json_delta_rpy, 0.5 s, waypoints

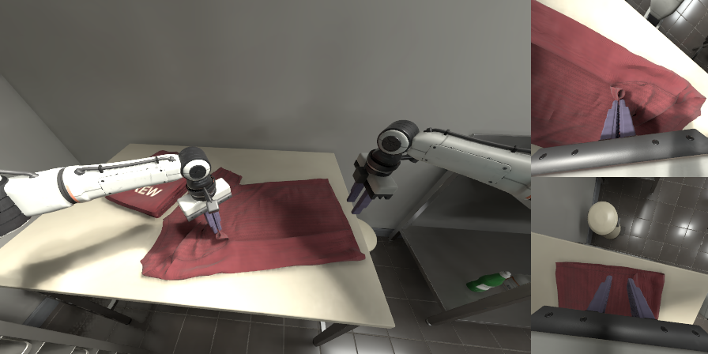R 519 -287 109, 9 0 -100, -100 0 -9, 36. L 468 159 58, 0 0 -100, -65 76 0, 3. Base. Head 0 42. Camera 153 0 560, 74 0 -67, 0 -100 0

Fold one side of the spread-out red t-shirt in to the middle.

{"right": {"position": {"x": 0.1, "y": 0.0, "z": 0.1}}, "left": {"position": {"x": 29.5, "y": 0.1, "z": -15.2}, "rotation": {"roll": 0.1, "pitch": 0.0, "yaw": 15.9}, "grip": 0.00}}
